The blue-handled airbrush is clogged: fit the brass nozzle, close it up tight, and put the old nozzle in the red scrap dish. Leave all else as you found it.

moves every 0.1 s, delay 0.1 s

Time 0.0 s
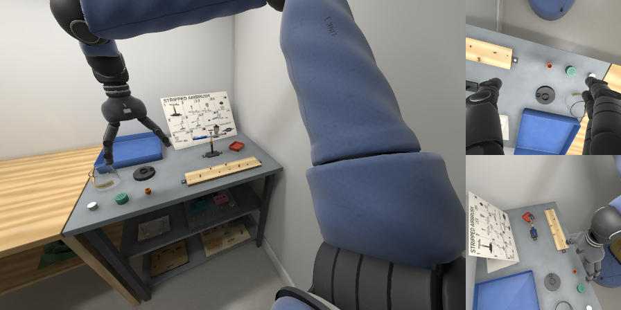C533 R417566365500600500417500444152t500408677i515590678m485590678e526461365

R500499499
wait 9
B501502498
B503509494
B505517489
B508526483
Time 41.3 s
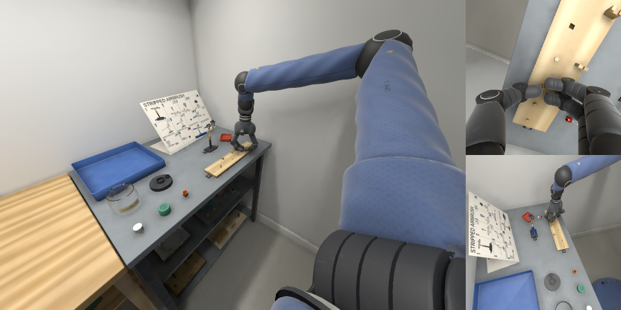C533 R512610437500600500405500530000t500488659i515510660m485510660e600498377

Rt500499500i500499500m500500499
Rt500502498i500498498m500500499
Rt500504497i500496497m500499499
Rm500498499
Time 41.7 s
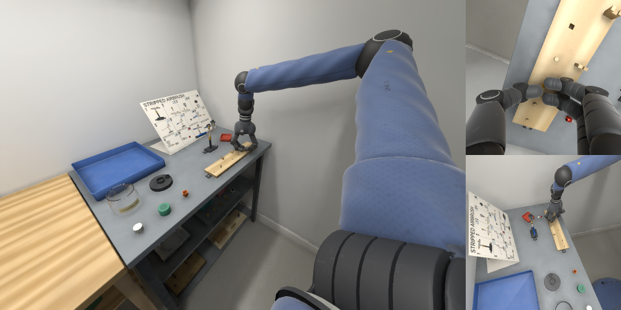C533 R512610437500600500405500530000t500488658i515510660m485508659e600498377

Rt500505498i500495498m500497499
Ri500494497
hold
Rt500505497m500499500
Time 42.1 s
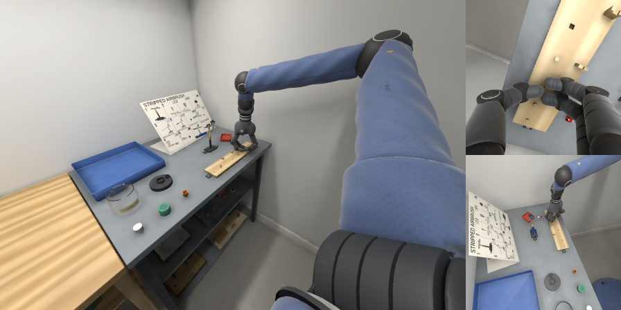C533 R512610437500600500405500530000t500488658i515510661m485506658e600498377

hold
hold
R500498498
R500496499
R499496500t500504498
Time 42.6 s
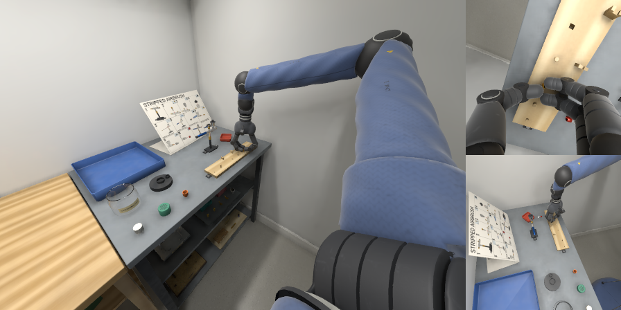C533 R512610437500600500405500530000t500489658i515510661m485505658e600498377

R499497501t500502499i500495498m500501501
R499498502m500502501
R499499502
R499499502t500503498i500495497m500501500
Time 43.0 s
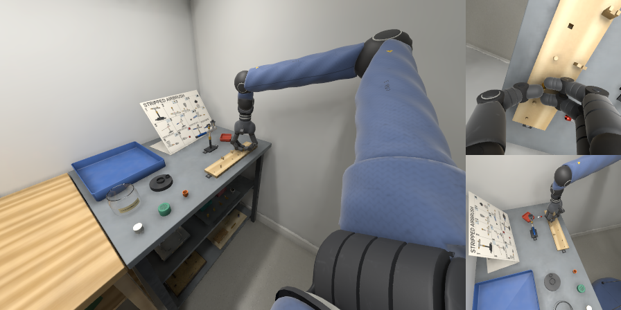C533 R512609438500600500405500530000t500488659i515510661m485506659e599498377

R499500502t500504498m500499499
R499500503i500495497
R499501503t500505498i500494497
R499501502m500498499
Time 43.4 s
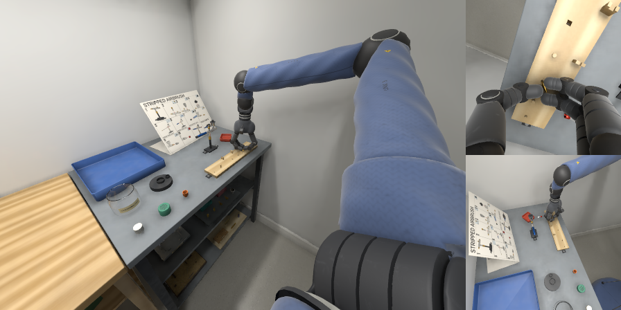C533 R511609439500600500405500530000t500488658i515510661m485506658e598498378

R499501501t500504498i500495497m500499499
Rt500501500i500498499m500500501
Rt500499500i500501500m500502501
Rt500497500i500502500m500503500
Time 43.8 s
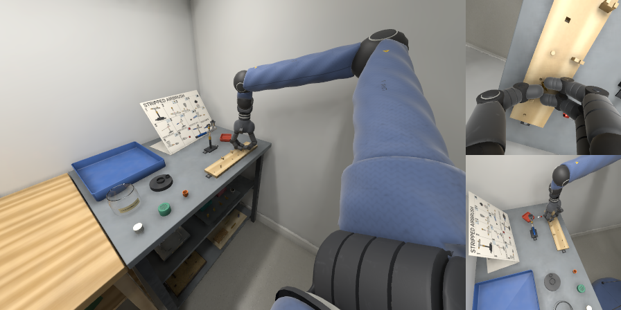C533 R511609440500600500405500530000t500488658i515510661m485505658e598498378

Rt500496500i500504500m500505500
Rt500492501i500508500m500510501
Rt500494500m500510501
Rt500496500i500505499m500507501
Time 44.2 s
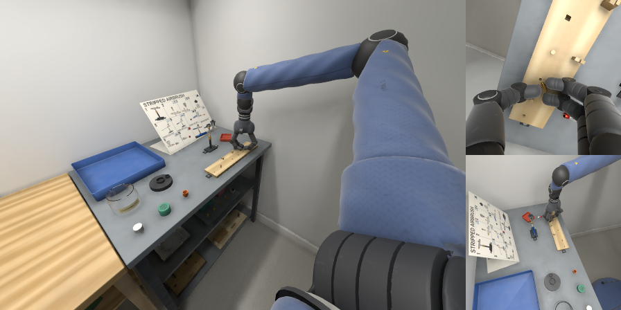C533 R511610440500600500405500530009t500482658i515516661m485513659e598498377

Rt500499500m500504501
hold
R500499499500502499500
R500498500500508499500
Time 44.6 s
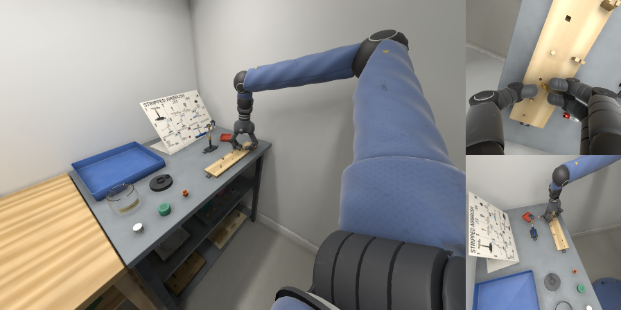C533 R511610440501600500405500533016t500480658i515519660m485518660e598498378

R499498501500515500500
R500499501500518500500
R501499501500519500500e499504502
R500498501500518500500
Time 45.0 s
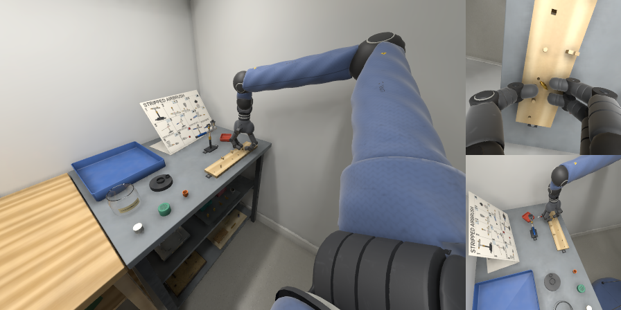C533 R511610441500600500417501556016t500480659i515519660m485518660e597499378

R500497501500516500500
R500498500500510500500
hold
hold
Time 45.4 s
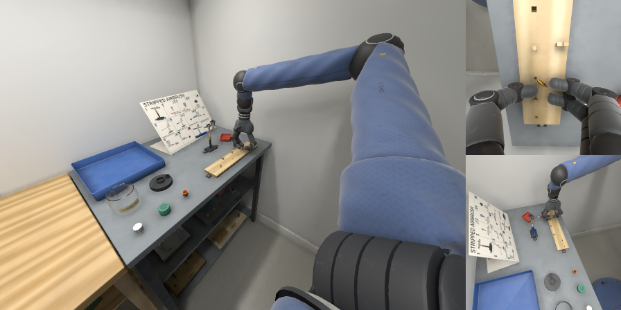C533 R511610441500600500424501565016t500480659i515519660m485518660e597500379

hold
R499499499500496500500
R499499499500493500500
hold
R500499499
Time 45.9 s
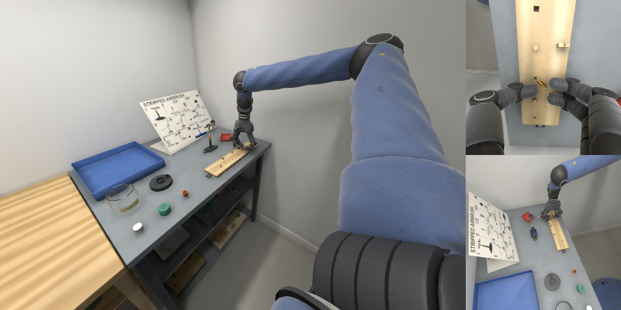C533 R511610441500600499420501560016t500480659i515519660m485518660e597500379

hold
Rt500506500i500495500m500495500
hold
Rt500505500
Rt500504500i500495500m500495500
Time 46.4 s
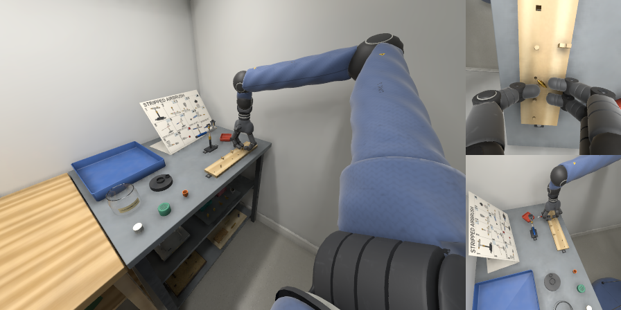C533 R511610441500600499420501560007t500485658i515515660m485514660e597500379

Ri500495500m500495500
Rt500503500i500495500
Rt500504500i500495500m500496500
Rt500504500
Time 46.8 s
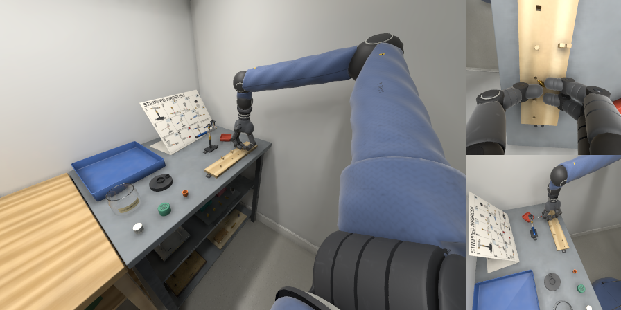C533 R511610441500600499420501560000t500489659i515509660m485509660e597500379

Rt500503498i500497499m500497499
Rt500506495i500494496m500495497
Rt500509492i500491494m500493495
Rt500509494
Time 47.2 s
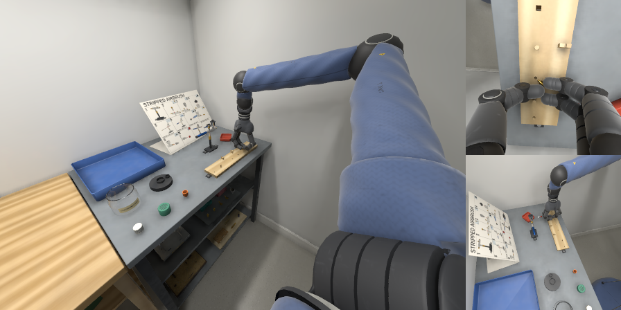C533 R511610441500600499420501560000t500491658i515509660m485505658e597500379

Rt500506497i500492497m500496499
Rt500503499i500495498m500500501
Rt500501500i500497499m500502502
hold
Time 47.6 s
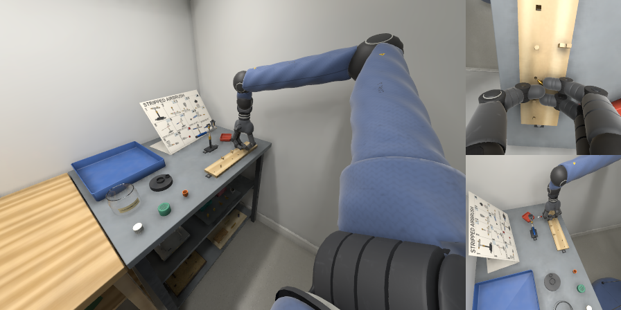C533 R511610441500600499420501560000t500491658i515508660m485504658e597500379

hold
hold
hold
Rt500503498i500496498m500499499
hold
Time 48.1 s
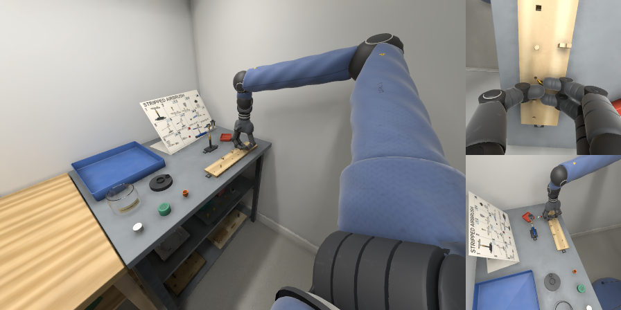C533 R511610441500600499420501560000t500491658i515508660m485505659e597500379

hold
R500492499
R499484500t500504498i500495497m500498499
R494476503500506500500e490489500
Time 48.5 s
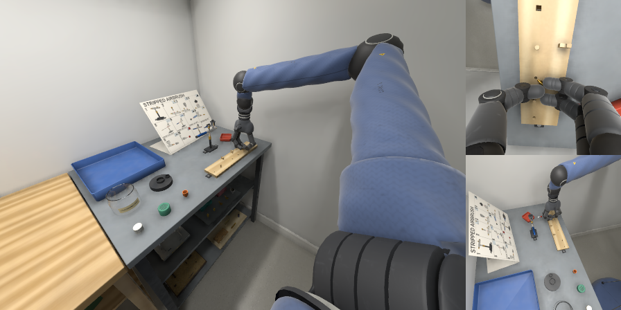C533 R511608441500600499420501560000t500491658i515508660m485505658e597499378

R488472509500514499500
R478471518500525499500t500502499i500496498m500500501
R471474525500535499500t500501499
R467474529501540500500e455493513
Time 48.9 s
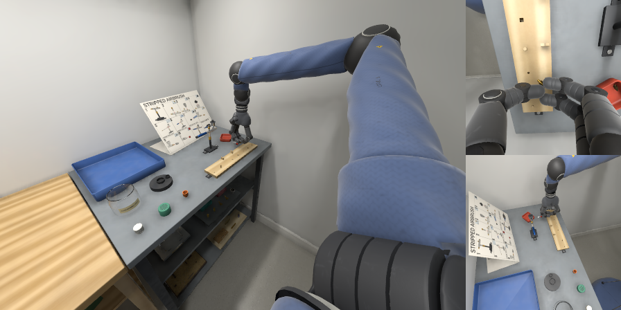C533 R505598447501600499439501579000t500491658i515508660m485505659e586494381

R466475529501539500500t500502499e454494511
R466477526501533500500t500503499m500499499e453496511
R465481523501526500500i500496498e453499511
R466487518501515500500t500504498i500495497m500498499e455500509
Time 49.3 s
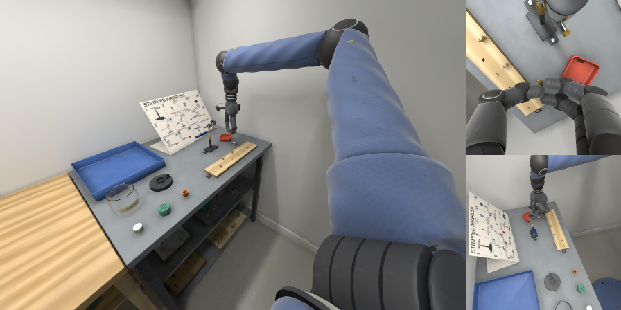C533 R491589459501600499486501599000t500491658i515508660m485505659e567491384

R468492512i500494497
R475495502501501500500t500505498m500498499
R484496494t500505497i500493496
R493498493t500504498i500494497
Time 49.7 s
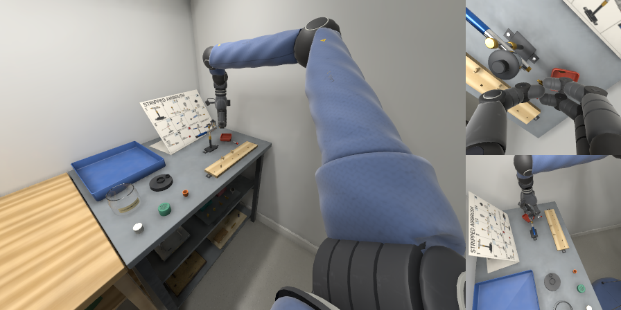C533 R480586463501600499496501600000t500491658i515508660m485504659e556491386

Rt500502499i500495497m500500501
hold
hold
R499497497
